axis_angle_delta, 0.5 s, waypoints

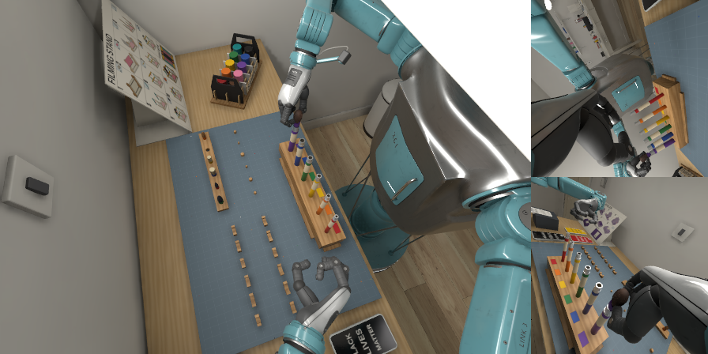R 434 -111 185, -12 22 -97, 75 66 5, 3, tips 18 34 106, 19 59 107, 6 45 63. L 453 242 204, 7 -95 -31, 100 7 0, 12, tips 17 -28 107, 18 -66 107, 6 -43 74. Base. Camera 560 313 717, -5 -45 -89, -99 11 0

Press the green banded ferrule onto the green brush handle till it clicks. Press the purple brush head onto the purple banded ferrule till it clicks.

right position: 0.0 -0.3 -2.0; rotation: -0.81 -0.57 -0.09 6.4; gripper: 0.0; thumb: 0.1 0.9 -0.4; index: 0.1 -1.0 -0.4; middle: 0.0 0.0 0.1
left position: 0.1 0.0 -0.1; gripper: 1.1; thumb: 0.0 0.0 -0.1; index: 0.0 0.0 0.0; middle: 0.0 0.0 0.0
base: 0.0 0.0 0.0
